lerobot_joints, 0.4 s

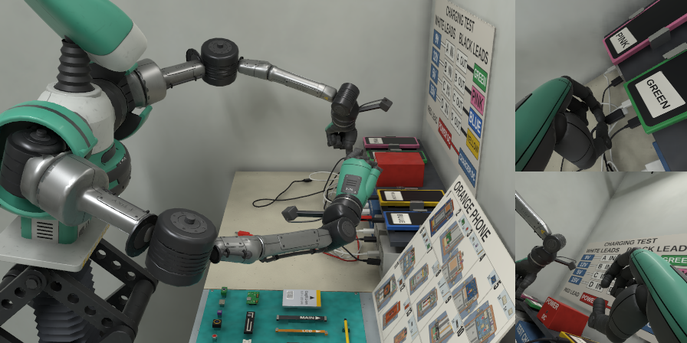R joints 78 25 -88 69 -142 -40 -139, 615 95 210, 31 90 -30, 13 27 95, 7, tips 17 31 106, 18 63 107, 6 43 74, -10 40 66, -21 39 60. L joints 112 43 -122 66 -106 88 -62, 612 438 116, 6 1 -100, 7 -100 0, 0, tips 18 -38 107, 20 -52 109, 7 -45 62, -10 -44 55, -22 -42 51. Torso joints 228. Base. Camera 503 -1185 714, -8 93 -36, 100 8 -2
{"right_j1.pos": 77.7, "right_j2.pos": 25.5, "right_j3.pos": -87.9, "right_j4.pos": 69.3, "right_j5.pos": -142.4, "right_j6.pos": -40.2, "right_j7.pos": -139.0, "right_grip.pos": 7, "right_thumb_x.pos": 17.5, "right_thumb_y.pos": 31.4, "right_thumb_z.pos": 106.4, "right_index_x.pos": 17.8, "right_index_y.pos": 62.7, "right_index_z.pos": 107.4, "right_middle_x.pos": 6.3, "right_middle_y.pos": 43.3, "right_middle_z.pos": 74.3, "right_ring_x.pos": -9.6, "right_ring_y.pos": 40.2, "right_ring_z.pos": 66.4, "right_little_x.pos": -20.8, "right_little_y.pos": 39.1, "right_little_z.pos": 59.7, "left_j1.pos": 112.3, "left_j2.pos": 42.6, "left_j3.pos": -121.8, "left_j4.pos": 65.6, "left_j5.pos": -106.4, "left_j6.pos": 87.8, "left_j7.pos": -61.6, "left_grip.pos": 0, "left_thumb_x.pos": 17.8, "left_thumb_y.pos": -38.1, "left_thumb_z.pos": 107.1, "left_index_x.pos": 19.8, "left_index_y.pos": -52.1, "left_index_z.pos": 108.9, "left_middle_x.pos": 6.8, "left_middle_y.pos": -45.4, "left_middle_z.pos": 61.8, "left_ring_x.pos": -10.5, "left_ring_y.pos": -43.7, "left_ring_z.pos": 55.2, "left_little_x.pos": -22.0, "left_little_y.pos": -42.3, "left_little_z.pos": 50.5, "t1.pos": 228.4, "forward.pos": 0.0, "left.pos": 0.0, "turn_left.pos": 0.0}

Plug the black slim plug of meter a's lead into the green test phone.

{"right_j1.pos": 77.7, "right_j2.pos": 25.5, "right_j3.pos": -88.0, "right_j4.pos": 69.3, "right_j5.pos": -142.5, "right_j6.pos": -40.2, "right_j7.pos": -139.0, "right_grip.pos": 7, "right_thumb_x.pos": 17.5, "right_thumb_y.pos": 31.4, "right_thumb_z.pos": 106.4, "right_index_x.pos": 17.4, "right_index_y.pos": 62.1, "right_index_z.pos": 107.6, "right_middle_x.pos": 6.2, "right_middle_y.pos": 43.4, "right_middle_z.pos": 74.9, "right_ring_x.pos": -9.7, "right_ring_y.pos": 39.5, "right_ring_z.pos": 66.0, "right_little_x.pos": -20.6, "right_little_y.pos": 39.1, "right_little_z.pos": 59.7, "left_j1.pos": 112.0, "left_j2.pos": 41.9, "left_j3.pos": -121.7, "left_j4.pos": 64.3, "left_j5.pos": -106.2, "left_j6.pos": 87.8, "left_j7.pos": -62.3, "left_grip.pos": 0, "left_thumb_x.pos": 18.7, "left_thumb_y.pos": -49.3, "left_thumb_z.pos": 100.8, "left_index_x.pos": 21.0, "left_index_y.pos": -41.1, "left_index_z.pos": 101.7, "left_middle_x.pos": 6.8, "left_middle_y.pos": -45.4, "left_middle_z.pos": 61.7, "left_ring_x.pos": -10.7, "left_ring_y.pos": -44.0, "left_ring_z.pos": 54.8, "left_little_x.pos": -21.3, "left_little_y.pos": -41.7, "left_little_z.pos": 51.2, "t1.pos": 228.4, "forward.pos": 0.1, "left.pos": 0.0, "turn_left.pos": 0.0}
